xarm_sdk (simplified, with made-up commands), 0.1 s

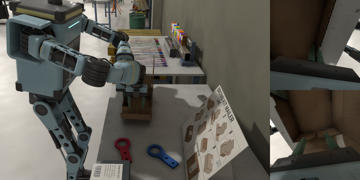R 452 -120 86, -2 1 -100, 100 1 -2, 64. L 375 26 26, 1 -1 -100, -100 0 -1, 3. Base. Camera 522 -1150 725, -7 88 -47, 100 8 1
right.set_servo_cartesian([451.7, -120.4, 85.6, -179.1, -0.5, 90.7])
right.set_gripper_position(494)
left.set_servo_cartesian([374.5, 26.2, 25.7, -179.4, -0.4, -90.0])
left.set_gripper_position(20)
base.move(0.0, 0.0, 0.0)

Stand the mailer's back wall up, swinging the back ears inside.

right.set_servo_cartesian([454.3, -122.2, 77.5, -178.5, -0.4, 90.6])
right.set_gripper_position(495)
left.set_servo_cartesian([370.8, 27.5, 15.2, -180.2, -0.1, -89.6])
left.set_gripper_position(0)
base.move(0.0, -0.1, 0.0)
